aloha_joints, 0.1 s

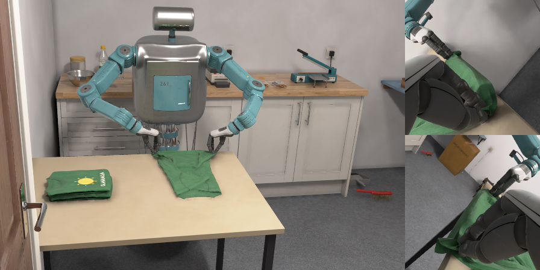R joints 58 41 -62 84 107 -62 -70, 482 -133 22, -1 22 -98, -4 98 22, 0, tips 14 40 125, 21 49 125, 3 47 126. L joints 69 34 -74 65 118 -71 -88, 510 143 18, -5 -19 -98, 23 95 -20, 0, tips 15 -37 125, 20 -50 125, 4 -47 126. Torso joints 277. Base. Camera 2483 -382 856, -91 22 -35, 21 98 5
[1.209, 0.596, -1.290, 1.136, 2.063, -1.236, -1.534, 0.00, 0.015, -0.037, 0.125, 0.020, -0.050, 0.125, 0.004, -0.047, 0.126, 1.005, 0.718, -1.077, 1.463, 1.860, -1.084, -1.224, 0.00, 0.014, 0.040, 0.125, 0.021, 0.049, 0.125, 0.003, 0.047, 0.126, 0.277, 0.000, 0.000, 0.000]

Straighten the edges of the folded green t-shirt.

[1.216, 0.611, -1.297, 1.183, 2.044, -1.211, -1.489, 0.00, 0.017, -0.062, 0.115, 0.019, -0.034, 0.118, 0.005, -0.040, 0.121, 1.014, 0.729, -1.083, 1.495, 1.838, -1.075, -1.192, 0.00, 0.017, 0.063, 0.116, 0.019, 0.035, 0.119, 0.005, 0.039, 0.121, 0.277, 0.000, 0.000, 0.000]
